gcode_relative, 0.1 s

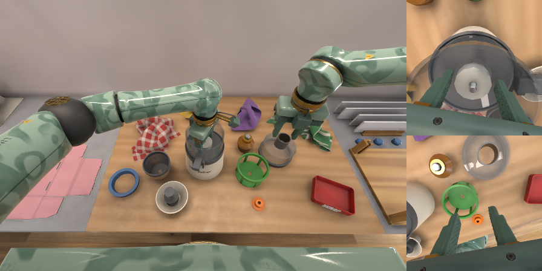R 423 -241 239, 0 0 -100, -17 -99 0, 44. L 449 -5 155, 0 0 -100, -88 47 0, 64. Base. Head 0 54. Camera 114 0 662, 58 0 -81, 0 -100 0

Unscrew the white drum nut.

T2 G91 G1 X0.0 Y0.0 Z0.0 A-0.1 B0.1 C-11.6 S63.9
